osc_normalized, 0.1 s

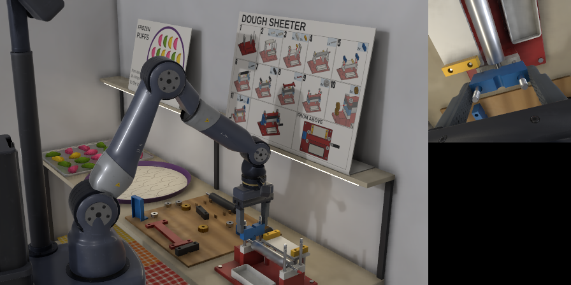R 502 -22 937, -1 0 -100, -98 -18 1, 75. Base. Camera -227 -1352 1669, 40 87 -31, 91 -42 0

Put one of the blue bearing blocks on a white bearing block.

[-0.002, -0.001, -0.039, 0.006, -0.002, 0.000, -0.20, 0.000, 0.000, 0.000]
